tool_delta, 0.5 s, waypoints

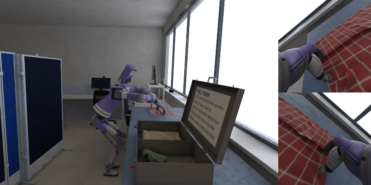R 273 527 2186, -5 100 -1, 99 5 12, 65, tips 15 7 124, 21 87 125, 4 86 125, -13 87 122. L 228 526 2521, -6 100 -1, -99 -7 -13, 65, tips 14 -7 124, 21 -87 125, 4 -86 125, -13 -87 122. Base. Camera 543, 0 12 99, 100 -3 0

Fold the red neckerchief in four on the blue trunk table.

R501503502499500500493t500504500i500496500m500499500r500494500 L500498502502500500494t501497500i500503500m500501500r500505500 B500500500
